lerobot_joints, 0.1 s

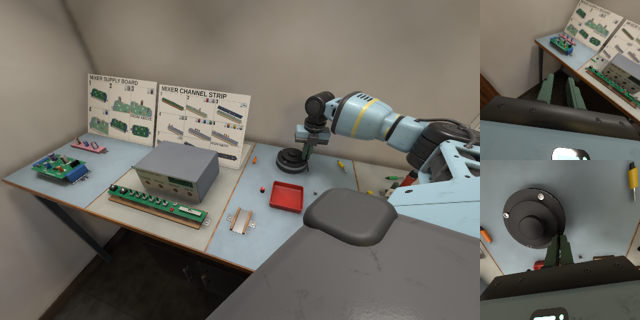R joints 61 80 -40 83 82 -89 -130, 419 -613 84, -1 0 -100, -78 -63 1, 4. L joints 55 79 -28 121 63 -37 -156, 551 350 263, 85 -34 -41, -37 -93 0, 25. Torso joints 450. Base. Head -40 40. Camera 153 -55 535, 59 -49 -64, -64 -76 0
{"right_j1.pos": 60.8, "right_j2.pos": 80.3, "right_j3.pos": -40.3, "right_j4.pos": 82.6, "right_j5.pos": 82.4, "right_j6.pos": -89.3, "right_j7.pos": -129.8, "right_grip.pos": 4, "left_j1.pos": 54.7, "left_j2.pos": 79.1, "left_j3.pos": -27.6, "left_j4.pos": 121.4, "left_j5.pos": 62.7, "left_j6.pos": -37.4, "left_j7.pos": -155.6, "left_grip.pos": 23, "t1.pos": 450.3, "forward.pos": 0.0, "left.pos": 0.0, "turn_left.pos": 0.0, "pan.pos": -40.1, "tilt.pos": 39.9}

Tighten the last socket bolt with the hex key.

{"right_j1.pos": 60.2, "right_j2.pos": 80.3, "right_j3.pos": -40.4, "right_j4.pos": 82.7, "right_j5.pos": 82.2, "right_j6.pos": -88.4, "right_j7.pos": -134.9, "right_grip.pos": 0, "left_j1.pos": 54.7, "left_j2.pos": 79.1, "left_j3.pos": -27.6, "left_j4.pos": 121.4, "left_j5.pos": 62.7, "left_j6.pos": -37.4, "left_j7.pos": -155.6, "left_grip.pos": 23, "t1.pos": 450.4, "forward.pos": 0.0, "left.pos": 0.0, "turn_left.pos": 0.0, "pan.pos": -39.9, "tilt.pos": 39.9}
